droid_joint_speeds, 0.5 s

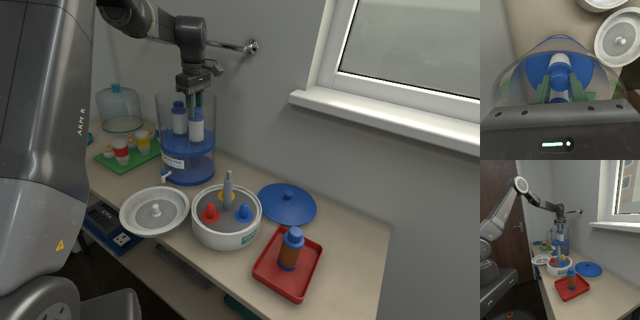R joints -65 48 54 0 78 115, 388 546 990, 0 0 -100, -77 -64 0, 31. Torso joints 435. Base. Camera 230 -166 1297, 35 76 -55, 93 -37 8

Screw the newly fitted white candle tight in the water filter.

[0.00, 0.00, 0.00, 0.00, 0.00, 0.00, 0.58, 0.000, 0.000, 0.000, 0.000]
